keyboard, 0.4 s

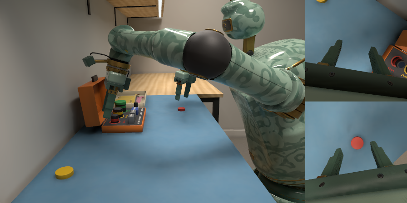R 130 237 1036, -16 98 14, 67 1 75, 60. L -143 189 653, -29 95 -8, -24 0 97, 59. Base. Camera 1087, -1 24 97, 100 3 0

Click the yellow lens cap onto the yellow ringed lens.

L> a32 f11 s73 q1
